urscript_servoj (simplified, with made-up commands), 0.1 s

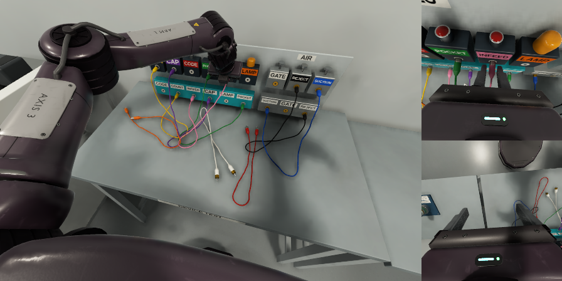R joints 12 146 5 111 -85 58 110, 342 -384 381, 0 0 -100, 0 100 0, 110. L joints 101 19 -104 64 -57 -15 -46, 750 105 185, 64 0 -77, 0 -100 0, 23. Torso joints 739. Base. Head 14 52. Camera 128 17 583, 60 15 -79, 24 -97 0
right: servoj([0.2105, 2.5479, 0.0935, 1.9355, -1.4764, 1.0156, 1.9266])
right: rq_move(0)
left: servoj([1.7647, 0.3256, -1.8200, 1.1183, -0.9870, -0.2535, -0.7947])
left: rq_move(201)
set_torso([0.739])
set_base([0.000, 0.000, 0.0000])
set_head([0.2444, 0.9059])

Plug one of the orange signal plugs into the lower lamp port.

right: servoj([0.2056, 2.5481, 0.0947, 1.9325, -1.4745, 1.0150, 1.9275])
left: servoj([1.7804, 0.3451, -1.8104, 1.1566, -1.0102, -0.2588, -0.7785])
set_head([0.2427, 0.9062])
